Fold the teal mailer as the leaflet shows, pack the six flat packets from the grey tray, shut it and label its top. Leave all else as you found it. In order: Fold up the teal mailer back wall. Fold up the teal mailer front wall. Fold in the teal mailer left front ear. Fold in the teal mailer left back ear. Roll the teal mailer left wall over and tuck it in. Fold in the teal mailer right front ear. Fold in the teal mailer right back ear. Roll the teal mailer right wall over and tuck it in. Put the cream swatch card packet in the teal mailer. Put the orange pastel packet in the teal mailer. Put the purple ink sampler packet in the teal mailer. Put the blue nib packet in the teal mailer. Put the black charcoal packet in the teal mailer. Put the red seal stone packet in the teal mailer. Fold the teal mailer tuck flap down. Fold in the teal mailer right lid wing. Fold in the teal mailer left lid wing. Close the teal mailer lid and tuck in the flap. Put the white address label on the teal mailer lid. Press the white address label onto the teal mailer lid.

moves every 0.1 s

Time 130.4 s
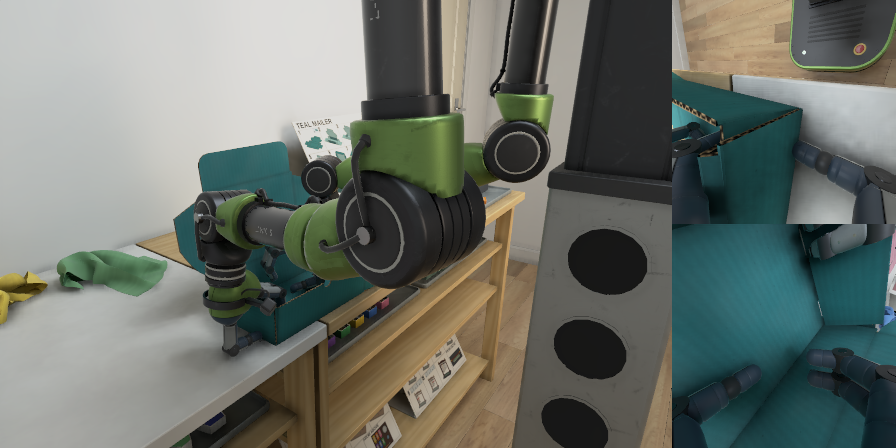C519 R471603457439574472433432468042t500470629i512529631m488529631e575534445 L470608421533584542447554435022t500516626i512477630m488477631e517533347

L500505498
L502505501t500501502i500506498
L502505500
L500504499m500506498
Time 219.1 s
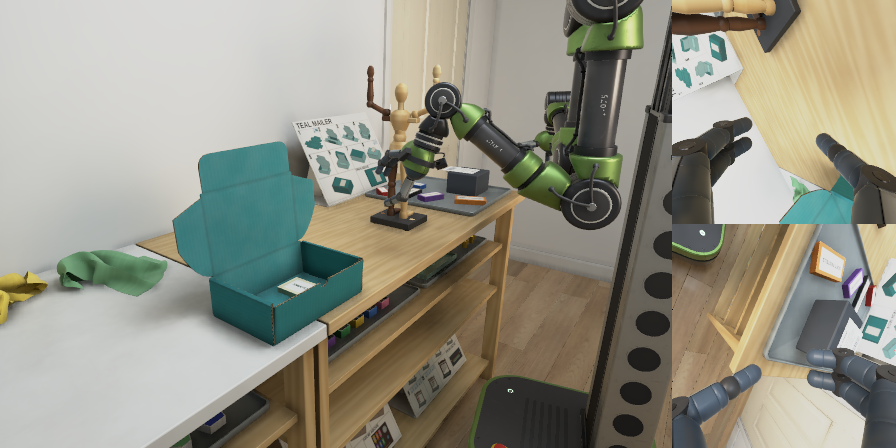C519 R659585641440579512420440502042t500470629i512529631m488529630e660562557 L531566515449565556511570429068t500544646i512458647m488458646e624563468

L532496528512480498500
L530497526512480498500
L528499523512480498500
L527500521512480497500
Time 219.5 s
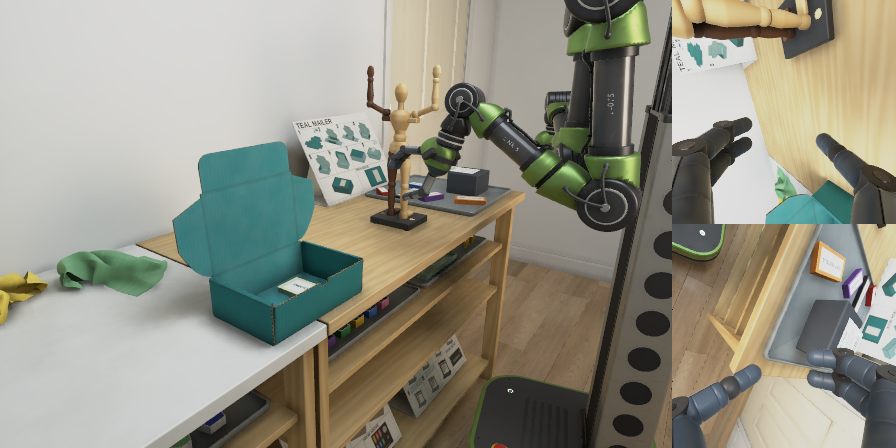C519 R659585641440579512420440502042t500470629i512529631m488529630e660562557 L540565524437559551528578444068t500544646i512458647m488458646e630562462

L525502519511480497500
L523504518511479496500
L521505518510479496500
L521507518510479496500
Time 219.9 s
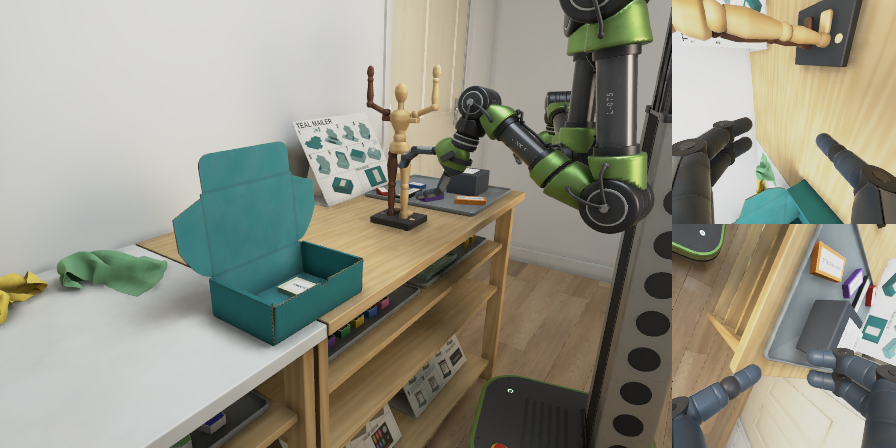C519 R659585641440579512420440502042t500470629i512529631m488529630e660562557 L548567530428556541543582463068t500544646i512458647m488458646e630561456

L520509518510480496500
L520511519510479496500
L519512520510479496500
L519513521510479495500
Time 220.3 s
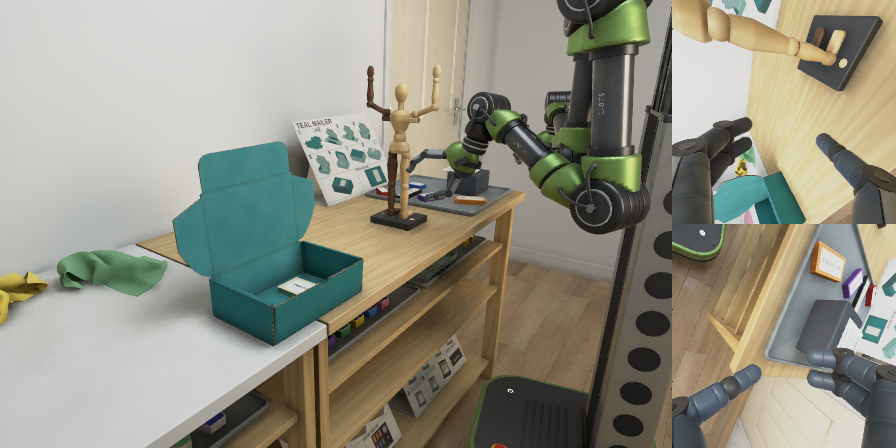C519 R659585641440579512420440502042t500470629i512529631m488529630e660562557 L553570536422555530552583481068t500544646i512458647m488458646e626561455

L519514522510480495500
L520515523509480494500
L521516525509480494500
L522516527509479494500
